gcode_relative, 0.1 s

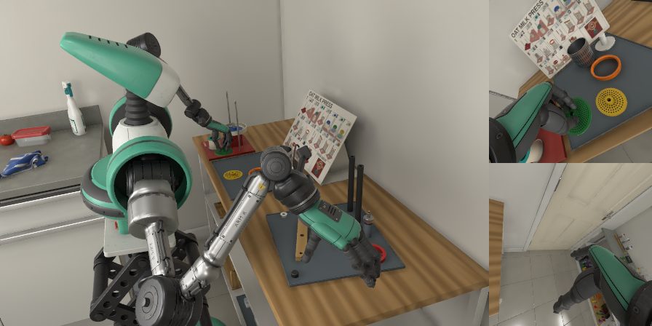R 334 -561 326, -1 0 -100, 77 -64 -1, 96, tips 15 -12 123, 21 106 124, 4 106 125, -13 107 122, -28 104 102. L 356 513 104, 1 0 -100, -100 3 -1, 13, tips 15 -32 124, 21 -59 126, 4 -60 126, -12 -53 122, -27 -55 109. Base. Camera 58 -1061 816, 21 87 -44, 96 -28 -8

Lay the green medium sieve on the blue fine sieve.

T2 G91 G1 X0.9 Y22.2 Z8.4 A-0.1 B0.0 C2.4 S0.6
